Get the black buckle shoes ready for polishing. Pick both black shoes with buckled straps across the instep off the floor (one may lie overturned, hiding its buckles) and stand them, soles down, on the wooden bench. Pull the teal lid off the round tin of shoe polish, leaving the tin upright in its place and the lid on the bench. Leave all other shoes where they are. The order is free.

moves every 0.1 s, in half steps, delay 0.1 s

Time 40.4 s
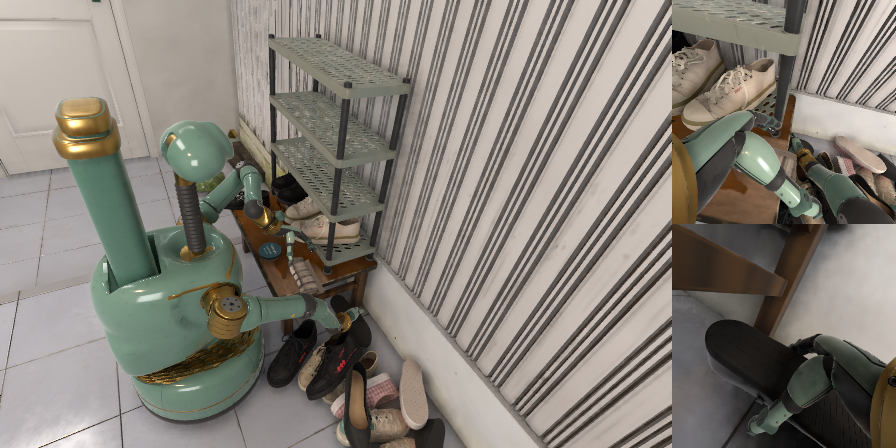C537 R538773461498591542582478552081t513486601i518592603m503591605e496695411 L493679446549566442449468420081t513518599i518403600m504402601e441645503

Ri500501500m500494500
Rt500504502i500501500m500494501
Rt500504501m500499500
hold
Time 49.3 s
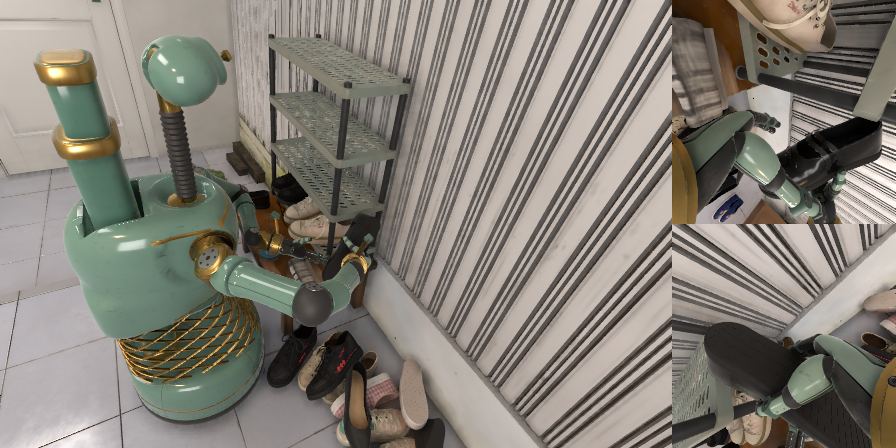C537 R528662441471508595565574514069t512502606i518584605m503582606e500619352 L505672445584458466449417478081t513518599i518403600m504402601e433667501

R482486511513510519500 L499504502485492489500
R486490507508506512500 L499504502493496492500
R492494503504502506500
R495498502501500503500 L498500499498500499500
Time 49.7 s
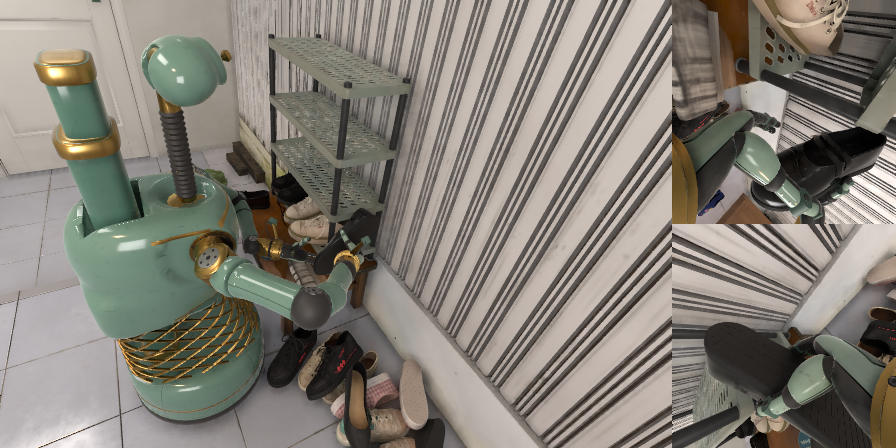C537 R525659443478496597557581516069t512502606i518584605m503582606e500620351 L505672446582449474444419483081t513518599i518403600m504402601e431671498

hold
hold
L505496498t500497501i500503501m500503501
L513490495498502499500t500494502i500506502
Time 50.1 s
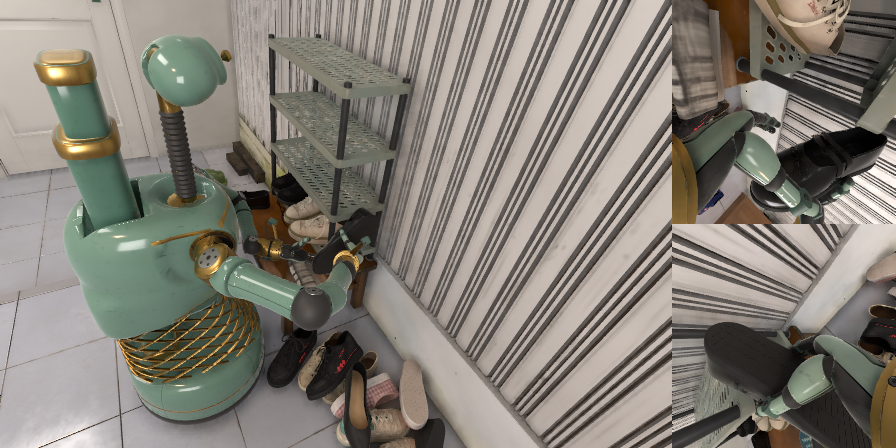C537 R525659443478496597556581517069t512502606i518584605m503582606e500621351 L505672445582449474444419484081t513518599i518403600m504402601e431671497

L523484493496504498500t500498501i500502501
L531480490495504498500t500492503i500505502m500503501
L535476490493504497500t500482504i500511503m500507501
L534478489495504498500t501473504i500517504m500510501
